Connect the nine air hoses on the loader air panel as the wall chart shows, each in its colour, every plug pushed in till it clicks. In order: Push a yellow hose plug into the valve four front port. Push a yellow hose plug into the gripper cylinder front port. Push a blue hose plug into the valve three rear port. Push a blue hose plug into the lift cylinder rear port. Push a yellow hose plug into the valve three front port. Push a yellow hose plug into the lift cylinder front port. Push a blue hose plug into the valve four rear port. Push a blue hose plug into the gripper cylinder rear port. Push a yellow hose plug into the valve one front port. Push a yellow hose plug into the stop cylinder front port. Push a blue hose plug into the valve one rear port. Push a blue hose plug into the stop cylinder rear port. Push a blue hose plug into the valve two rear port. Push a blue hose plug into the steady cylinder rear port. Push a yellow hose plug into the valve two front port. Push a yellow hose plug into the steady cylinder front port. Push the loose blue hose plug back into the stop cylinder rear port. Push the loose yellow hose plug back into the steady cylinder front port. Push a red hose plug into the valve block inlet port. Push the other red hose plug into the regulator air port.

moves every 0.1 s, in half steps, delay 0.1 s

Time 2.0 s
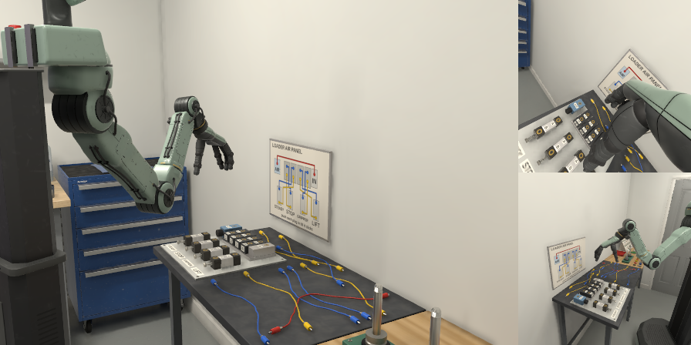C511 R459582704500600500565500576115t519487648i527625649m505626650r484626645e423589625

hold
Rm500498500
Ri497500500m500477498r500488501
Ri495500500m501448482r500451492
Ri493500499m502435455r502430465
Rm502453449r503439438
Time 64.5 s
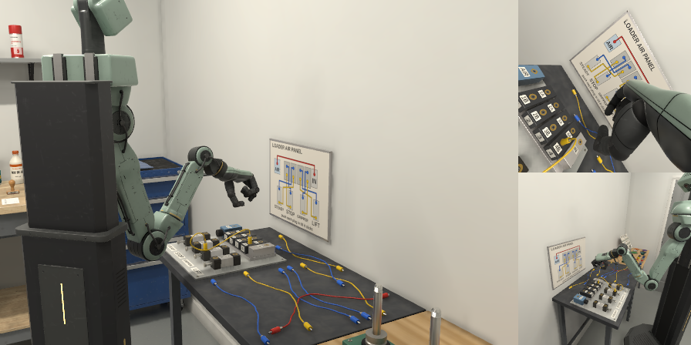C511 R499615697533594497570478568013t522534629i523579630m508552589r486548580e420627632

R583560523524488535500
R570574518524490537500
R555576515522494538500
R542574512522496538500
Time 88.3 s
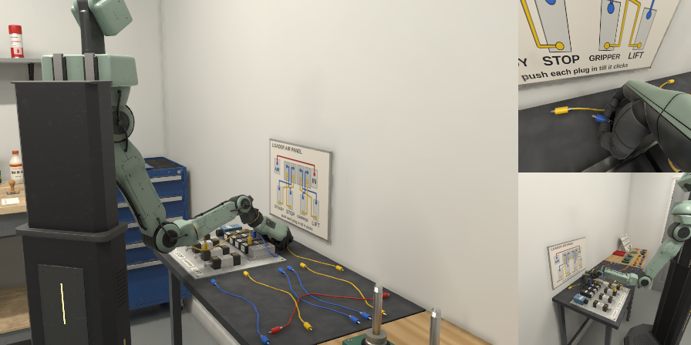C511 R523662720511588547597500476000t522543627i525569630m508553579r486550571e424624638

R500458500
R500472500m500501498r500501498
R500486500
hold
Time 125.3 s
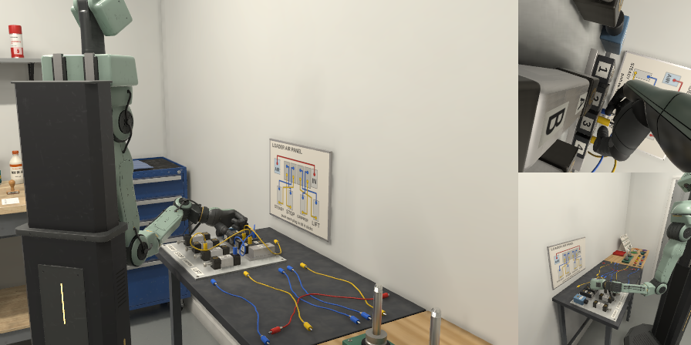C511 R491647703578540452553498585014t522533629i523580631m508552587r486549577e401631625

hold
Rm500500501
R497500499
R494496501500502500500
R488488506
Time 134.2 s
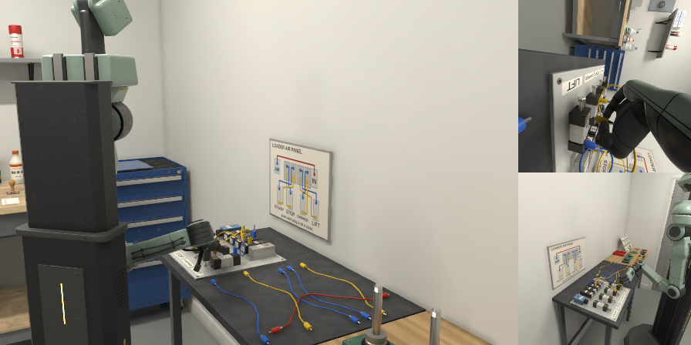C511 R467645663556550566427493568000t523542629i524569630m508555575r486552567e375630611

R500516500
R500512500
Ri501493496m500499501r500500501
R500506500t502508496i502492495
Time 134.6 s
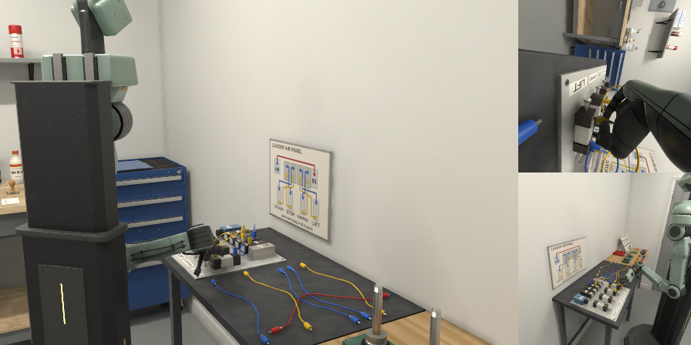C511 R467647663556550566427493568000t522542628i524569630m508554575r486552567e375630611

Rt503510496i502490495
Rt503511495i502489494
Rt504515493i503486492
Rt504519490i504482489r500499500
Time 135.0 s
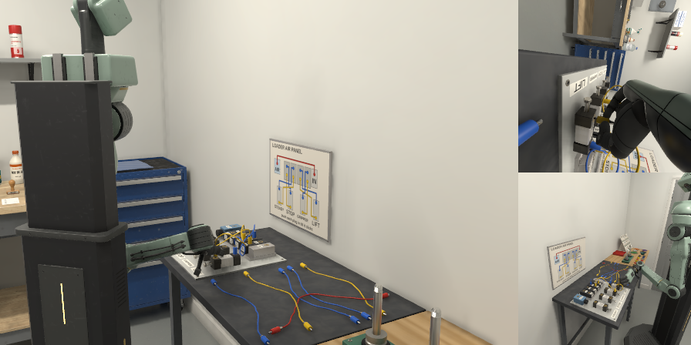C511 R467647662556550566427493568000t522543628i525569630m508554576r486552568e375630611

R503506501
R504512498t504519490i502480488
R502514499i504481488
R503522501
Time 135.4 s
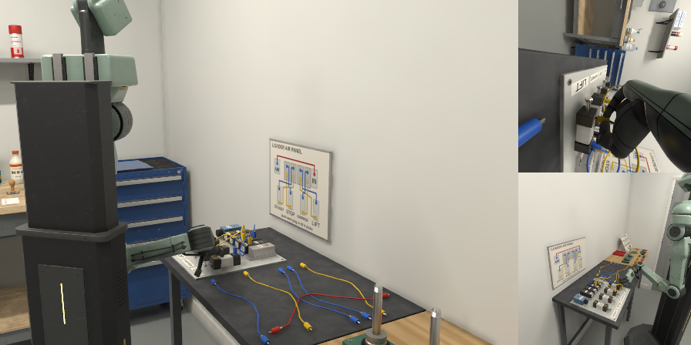C511 R467648662556550566427493568000t522543628i524569630m508554576r486551568e375630611

R503528501
Rt504519490i504481489
R503516501499500503500
R504508503
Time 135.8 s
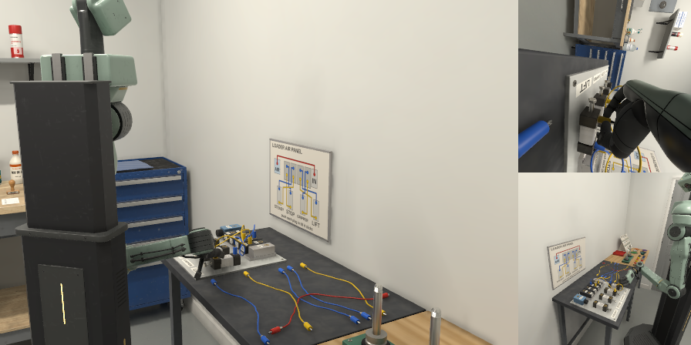C511 R467649662556550566427492568000t520544627i524570631m508554576r486551568e375630611

R504502503
R504500503
hold
hold
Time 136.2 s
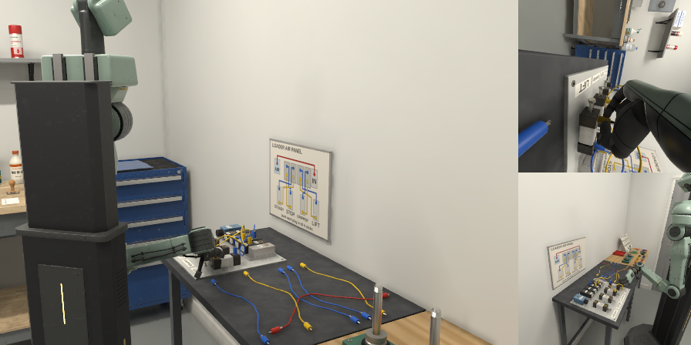C511 R467649662556550566427492568000t521544628i524570631m508554576r486551568e375631611

R500500500
hold
hold
hold
Rt503516491i503483490
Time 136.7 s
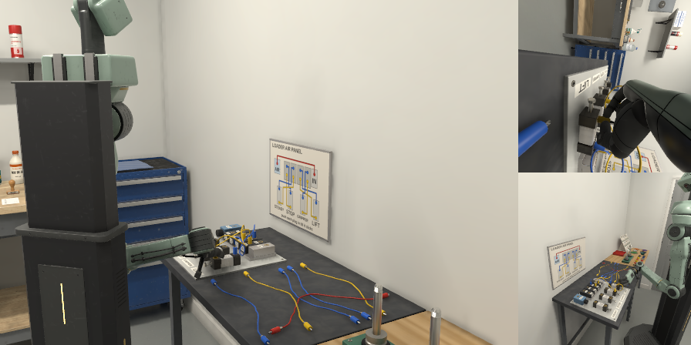C511 R467649662556550566427492568000t521544628i524569631m508554576r486551568e375630611

Rt501507497i501493497
Rt499500500i499500500
Rt499499500
R503502501t500499500i499501500
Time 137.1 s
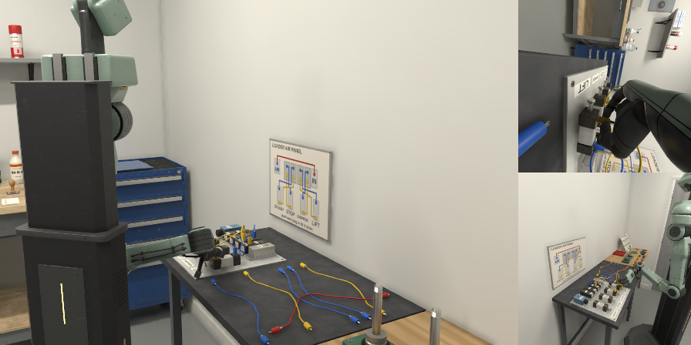C511 R467649662556550566427492568000t520543628i524570631m508554576r486551568e375630611

Rt501499500
Rt501497500i500502500
Rt501493500i499507499m500499503r500499502
Rt501490501i499509499m500499507r500499506
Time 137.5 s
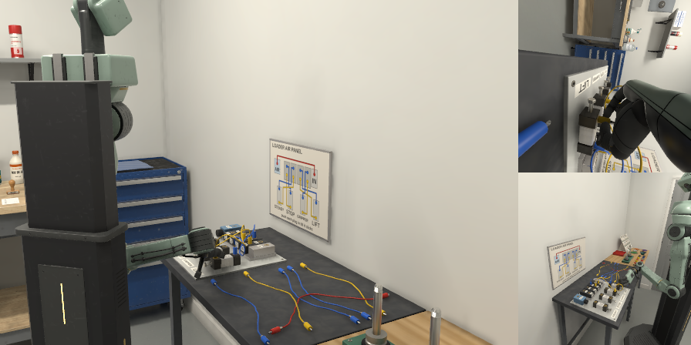C511 R467649662556550566427492568005t521540628i524573631m508553576r486551568e375630611

Rt501494500m500498509r500497508
Rt501498500i500502500m500499508r500498508
Rm500500506r500499506
Rm500501504r500500504
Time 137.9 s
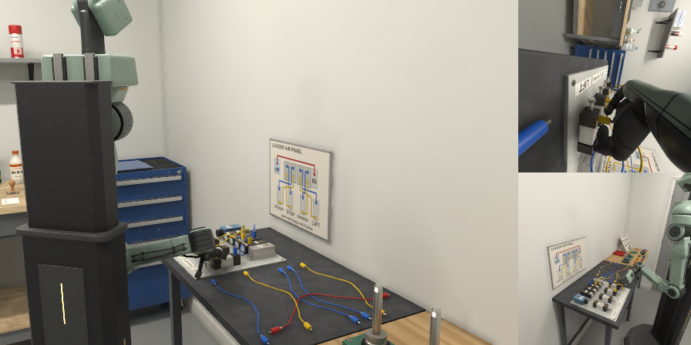C511 R467649662556550566427492568013t522534628i523580630m508551586r487548577e375630611

Ri500499500
R499498498
R496490493m500500501
R492482488
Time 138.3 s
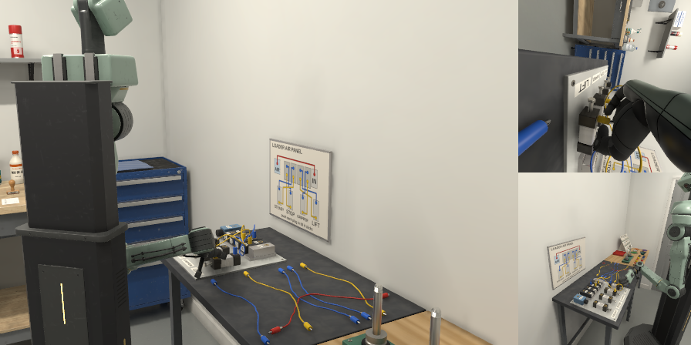C511 R467648662556550566427492568012t522534628i523579630m508552589r486548579e375630611

R488468486
R489454488
R495442489499504503500
R501432488496508506500
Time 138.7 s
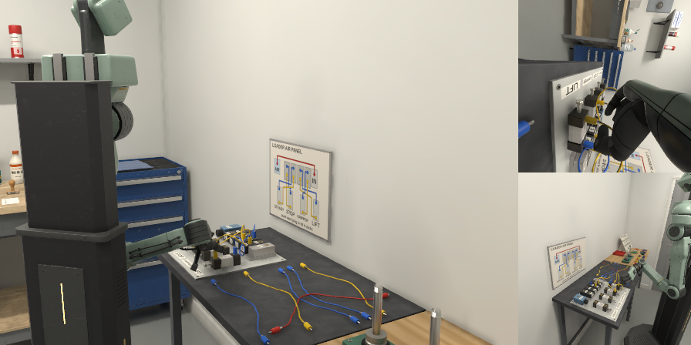C511 R465640659556551566427492568012t522534628i523579630m508552589r486548579e374630612

R517430489493514513500
R534432492491520518500
R547434492492528520500
R555440490494534523500
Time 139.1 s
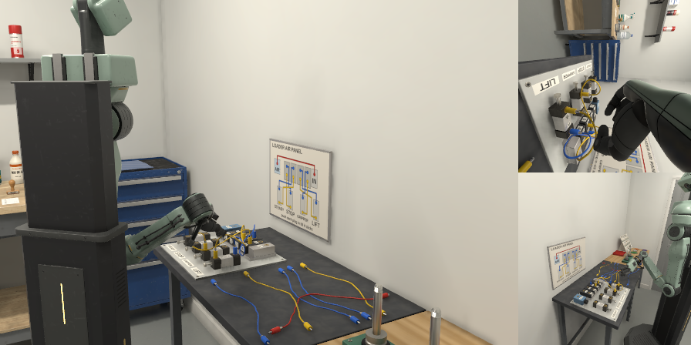C511 R471623656558562552441488580012t522534628i523579630m508552589r486548579e386632611

R552452483498538530500
R541466475501544538500
R528494468504550547500
R517522462507554557500
